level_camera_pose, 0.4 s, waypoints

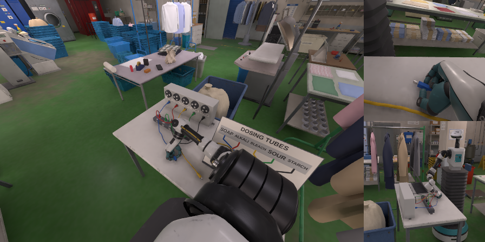R -39 699 376, 18 90 -39, -89 -2 -45, 4, tips 18 33 106, 18 61 108, 6 43 74, -10 40 66, -21 40 59. Base. Head -49 44. Camera 1515, 0 70 72, 100 0 0
R490675344518590461411498455004t500500500i500500500m500500500r500500500l500500500 B500500500 E500500

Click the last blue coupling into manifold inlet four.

R490675344519590460411498455000t502520488i504480487m500500497r500500497l500500498
